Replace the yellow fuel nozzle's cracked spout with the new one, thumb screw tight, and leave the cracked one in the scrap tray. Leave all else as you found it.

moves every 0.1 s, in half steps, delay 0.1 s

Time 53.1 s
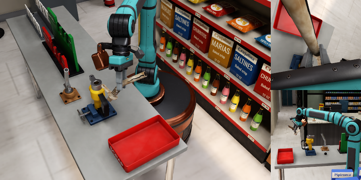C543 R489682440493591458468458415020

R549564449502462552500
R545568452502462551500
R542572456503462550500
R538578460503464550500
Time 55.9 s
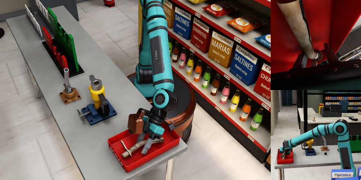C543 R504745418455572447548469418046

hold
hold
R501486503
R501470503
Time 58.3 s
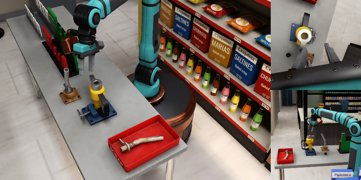C543 R444684478494596472442474423049

R402514599502540463500
R403526596501540465500
R411544589501536467500
R420562579502530473500
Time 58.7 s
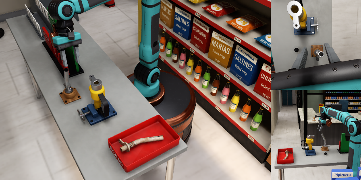C543 R426688496510595471420491441049

R436582562503522480500
R455594545503514488500
R477592526
R490580513
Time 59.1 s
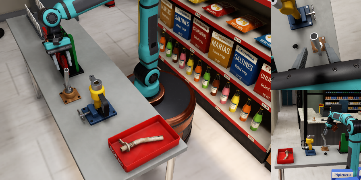C543 R416705505517594470414500449049

R499556506
R501536503
R501516503
hold
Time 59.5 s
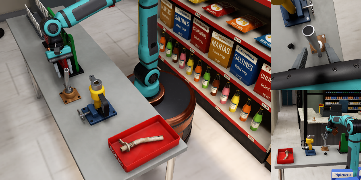C543 R416714506517594471414500449049

hold
hold
R503508499498500499500
R503522499
R504540498498502499500
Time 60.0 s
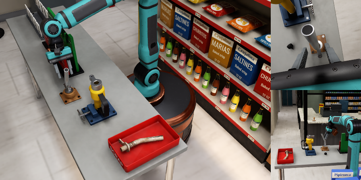C543 R416716505517594470414500449049

R503548499
R504542500
R502530501
R502514501
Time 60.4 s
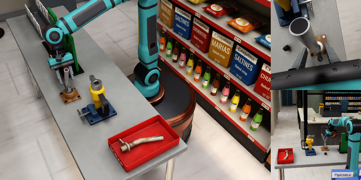C543 R416724505517594470413500450049

hold
hold
R502498501500500500460
R502498501500500500460
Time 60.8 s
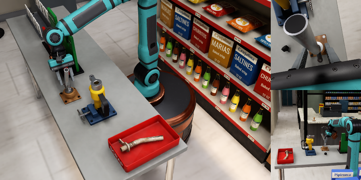C543 R416725505517594470413500450045

R501498503500500500460
R502498504500500500477
hold
hold
hold
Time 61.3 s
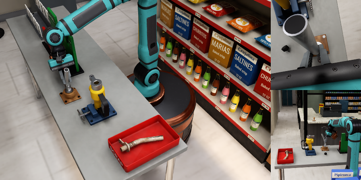C543 R416725505517594470413500450020

R502486501
R502470501
R502448501
R502430501
R506406497
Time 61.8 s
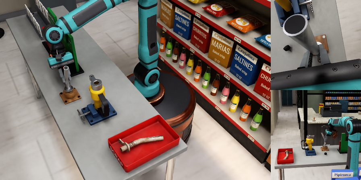C543 R416719505517594470413500450020

R514388492
R530376480
R544372468
R561378454498498499500
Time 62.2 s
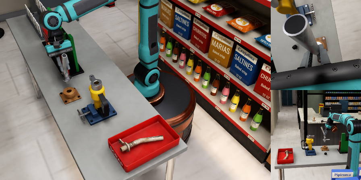C543 R420698502517594470413500450020

R575390446
R588406435
R597418429
R601434425
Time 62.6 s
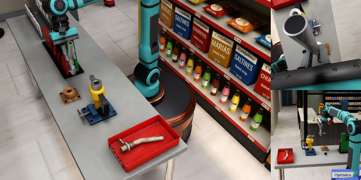C543 R434678491517594470414500450020

R601446425
R594464430
R581482440
R559504458
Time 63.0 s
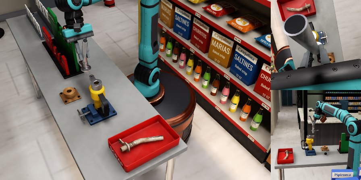C543 R452669477517594470414500450020

R538518474
R519526488
R508524498
R503514502
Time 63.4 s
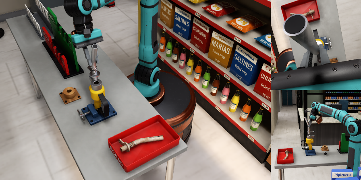C543 R459673472518594470414500450020

hold
hold
hold
R502498504
R502500504
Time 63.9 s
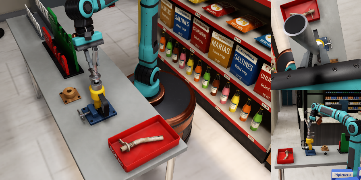C543 R459674472518594470414500450020

R501502505
R501506503
R501508503
R501508503
